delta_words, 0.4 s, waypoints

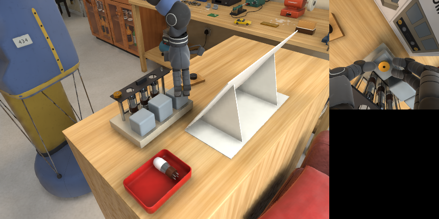R 21 489 707, 0 100 0, 8 0 -100, 37, tips 0 -31 158, 15 29 160, -15 29 160. Camera 593, -5 63 77, 100 7 0

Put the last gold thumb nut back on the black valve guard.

R right 0 tipaway 0 close 9t500505500i500495500m500495500
